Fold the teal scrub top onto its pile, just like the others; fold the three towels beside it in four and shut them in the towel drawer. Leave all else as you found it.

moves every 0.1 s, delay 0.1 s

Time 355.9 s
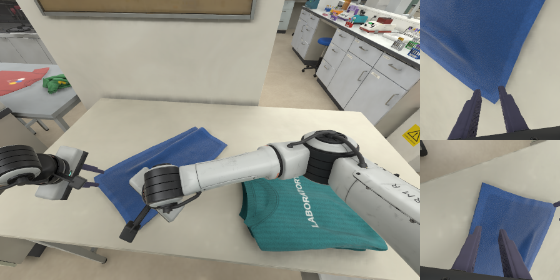C545 R455624306463589529427453551033e554561299 L402625325494590542481541411033e362538241 E500546

R528495531499502495500 L518496485496488497500
R528496531499502495500 L518497484495488497500
R528496532499501495500e509495501 L518498484495488497500e504495514
R528496531499501495500e516491501 L517498484496488497500e504494514
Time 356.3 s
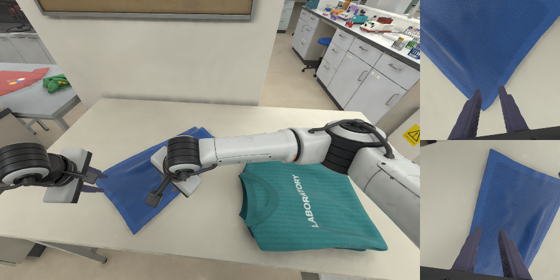C545 R467622319470591528425460553033e562556300 L410623318491593535500535406033e363537246 E500546

R527498529499501496500e514487502 L517498485496488497500
R526499528499502496500e512490501 L517499485496489497500
R525501528498502496500 L517500485496489497500
R525502528498501496500 L517502484496488497500
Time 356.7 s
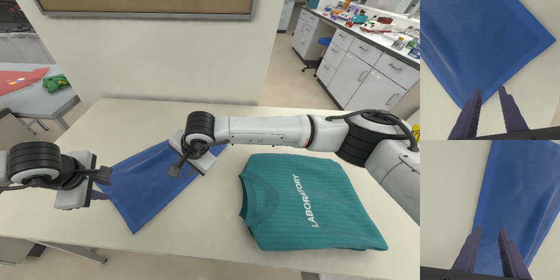C545 R480620333478594526424466556033e569551300 L418622310489596527520529406033e366535253 E500546

R527504530498501495500 L519504483496487497500
R528506532498501495500 L520505482496485496500
R529508532498501496500 L522506482496484496500
R529509532498501496500 L522507481496484496500
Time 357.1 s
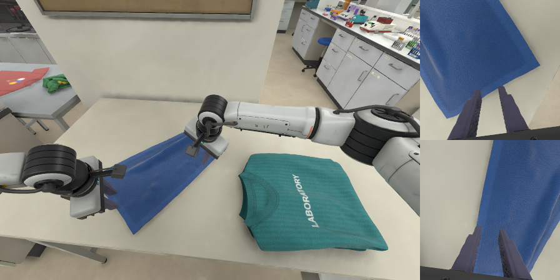C545 R491622345484596523423473557033e571550300 L425623304489597520538523410033e368536259 E500546

R528509532498501495500 L522507481496484496500
R526509531498501495500 L521507482496485496500
R525509529498502496500 L519507483496486496500
R523509526498502496500 L518507484496487497500e509503514
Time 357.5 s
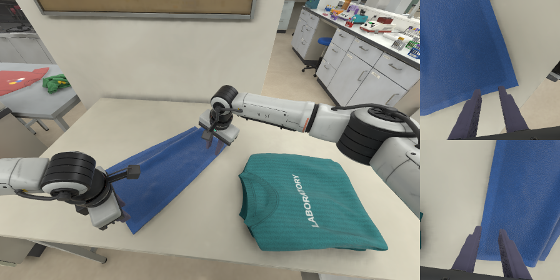C545 R503626359490598520422480559033e569550301 L435626296491599512560515421033e372538266 E500546

R519508522498501497500 L516506487497488497500e508501512
R516507518499500497500 L513505489497490498500e507503510
R512505513499500498500 L509504492498493498500
R507503508 L505502496499496499500
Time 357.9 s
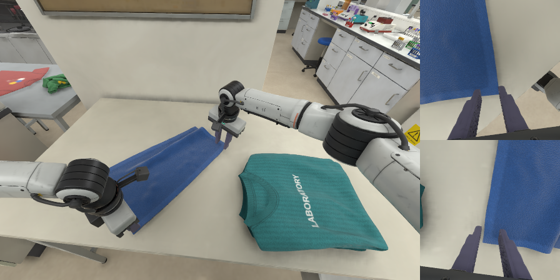C545 R512629370496599516422487561033e562551301 L442629289493600505574508434033e376540272 E500546

R503501504 L502501498
hold
hold
R500502500500500499500 L500502500
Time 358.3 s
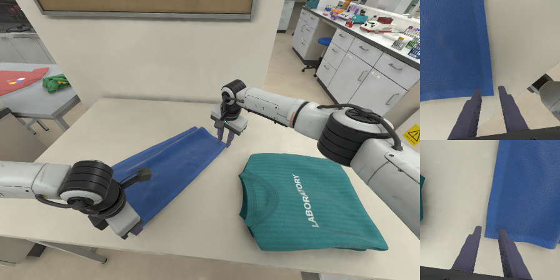C545 R514630371496599516422487561033e561551301 L443630288494600504576508435033e377540273 E500546

R500505501 L500505501
R500508501500500499500 L499508502500501500500
R501510501499500499500 L499510502500502499500
R500511500499500499500 L499511501500502499500
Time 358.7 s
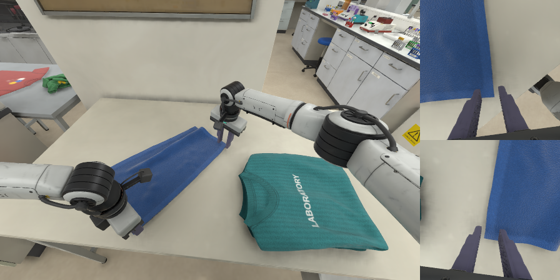C545 R514632371497599516422488561033e559552301 L443632289494600504575508435033e377541273 E500546

R499511500499500499500 L499511502500502500500
R500509500 L500509502
R500506500500499499500 L500506501500501500500
hold
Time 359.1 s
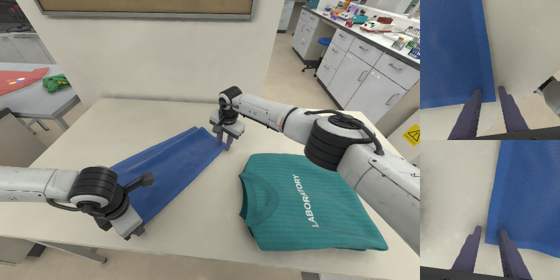C545 R513636371498599514422490561033e555554300 L443636289494600504574507433033e377543273 E500546

hold
hold
R501502500 L499502501
L499503501
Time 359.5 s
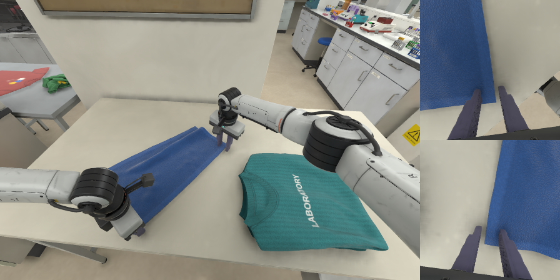C545 R514637371499599514421490561033e555555300 L443637290494600505573507432033e377543273 E500546

R501503500
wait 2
R500503501500500500490 L499501501500500500489
R499503502 L498501501
R498503502 L497501502
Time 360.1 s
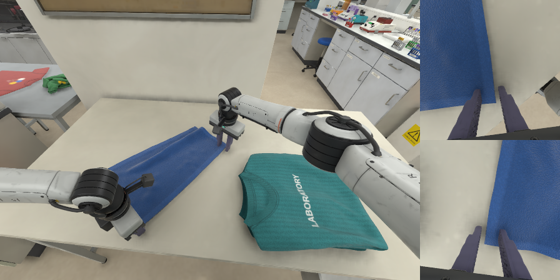C545 R514637372499599514421490561033e554555300 L442637290494600505573507432033e377544273 E500546

R498503503 L497501502
hold
R499502501500501500497
hold
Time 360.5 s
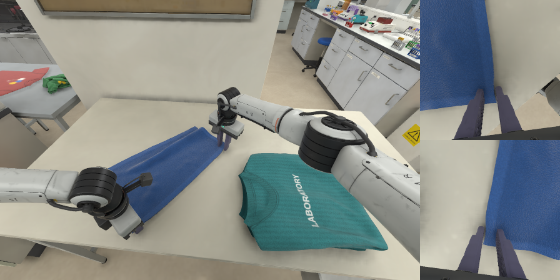C545 R513637372499599514421491561023e552555300 L442637291494600505573507432022e377543272 E500546

R500502501500500500500
hold
R500502500
hold
hold
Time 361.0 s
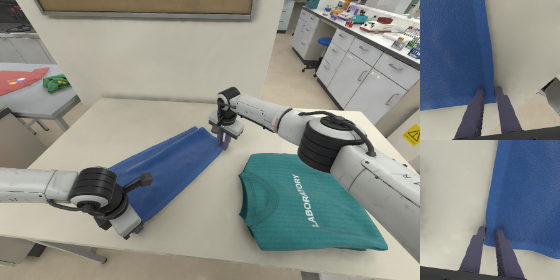C545 R513637372499599514421490561020e552555300 L442637291495600505573507432022e377543272 E500546

R499502501500500500490 L499502501500500500490
R498502501500500500490 L498502502
R498502502500500500490 L497501502
R497502502 L497501502
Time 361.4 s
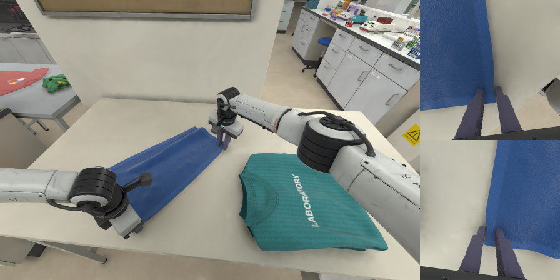C545 R513637373499599514421490561020e551555300 L441637291494600505573508432022e376543272 E500546

L499502502
hold
hold
hold
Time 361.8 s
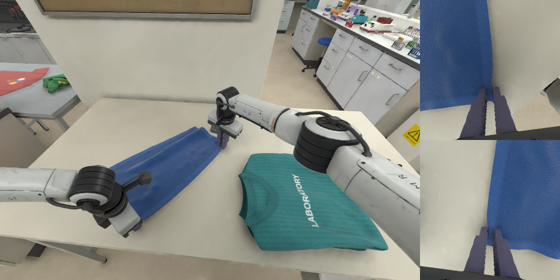C545 R512637373499599514421490561012e550555300 L441637292494600505573508433013e376543272 E500546

hold
R499503501500500500494 L499502501499500500493
R498503502500500500494 L498502502499500500493
R498504502 L497502503500500500493
R497504502
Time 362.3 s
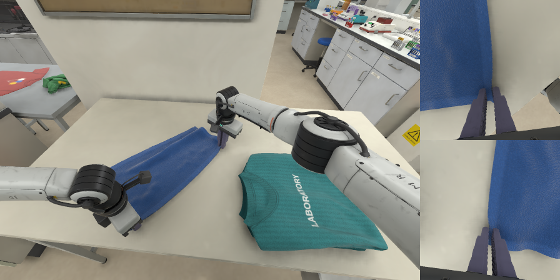C545 R512637374499599514421490561007e549555300 L440637292494600505573507432006e376543272 E500546

hold
hold
hold
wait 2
R500499499499504499500 L498497501500499501500
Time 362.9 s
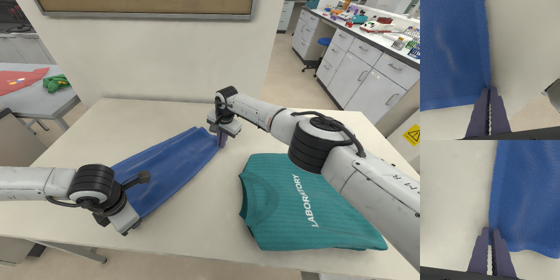C545 R511637374499599514421490561007e547554300 L440637292494600505573507432004e376543272 E500546

R499493498499506499500 L498491501501498501500
R499489498500505500500 L498487500501498501500
R500485498501503501500 L499484500501500501500
R501482498 L498482500501501501500
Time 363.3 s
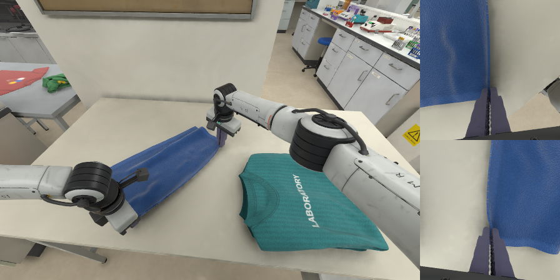C546 R511633373500599514426491566004e551552300 L439633292493600506575509434004e375541270 E500546

R500481497501501501500 L497481500501501501500e499488498
R499479496501502502500 L496479501501502502500
R501476496501502502500 L495477502501503502500
R502472494500503502500 L493473504501503502500
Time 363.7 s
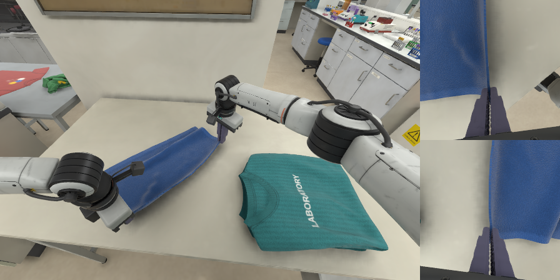C545 R511626372499599516427488567004e556549301 L438625292491599508573511433004e374537269 E500546

R501470493500504502500 L491469505501504502500
R502467492501505503500 L489467505501505502500
R502466491501505504500 L488466506502505502500
R503465490500506503500 L487466507502506502500
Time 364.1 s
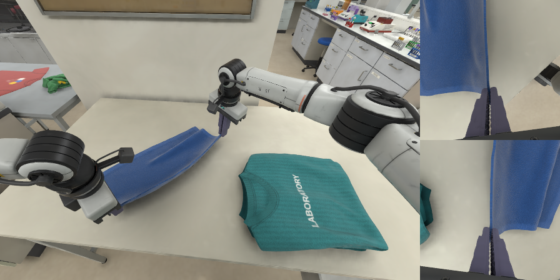C546 R511613369496598517431485571004e565543302 L434612294490599510569515429004e371532264 E500546

R503466489500506503500 L486466508502507502500
R502467488500506503500 L486467509502507502500
R502469487500507503500 L487469509502507502500
R502472487500507503500 L487472509501507502500
